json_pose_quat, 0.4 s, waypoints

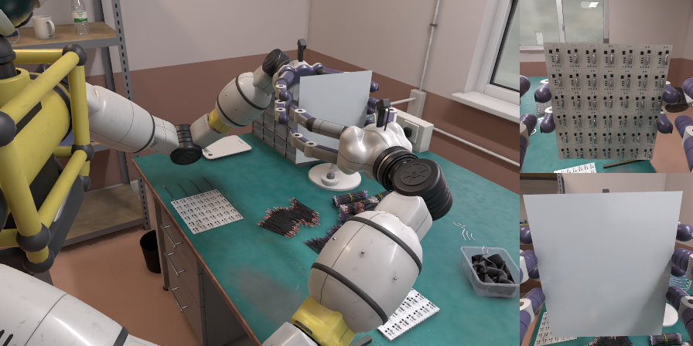R 753 111 469, -21 98 0, 98 21 0, 179, tips 29 -105 236, 29 100 235, -29 101 235, -29 -104 235. L 742 158 496, 20 -98 1, -98 -20 0, 202, tips 29 117 235, 29 -117 234, -29 -117 234, -29 117 234. Camera 468 -819 854, 10 87 -49, 99 -10 1
{"right": {"position": [0.753, 0.111, 0.469], "rotation": [0.550, -0.444, -0.548, -0.446], "gripper": 0.179, "thumb": [0.029, -0.105, 0.236], "index": [0.029, 0.100, 0.235], "middle": [-0.029, 0.101, 0.235], "ring": [-0.029, -0.104, 0.235]}, "left": {"position": [0.742, 0.158, 0.496], "rotation": [0.446, 0.546, -0.446, 0.551], "gripper": 0.202, "thumb": [0.029, 0.117, 0.235], "index": [0.029, -0.117, 0.234], "middle": [-0.029, -0.117, 0.234], "ring": [-0.029, 0.117, 0.234]}}

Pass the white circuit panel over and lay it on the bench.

{"right": {"gripper": 0.165, "thumb": [0.029, -0.099, 0.237], "index": [0.029, 0.087, 0.238], "middle": [-0.029, 0.087, 0.238], "ring": [-0.029, -0.088, 0.238]}, "left": {"position": [0.747, 0.129, 0.497], "rotation": [0.446, 0.549, -0.444, 0.549]}}
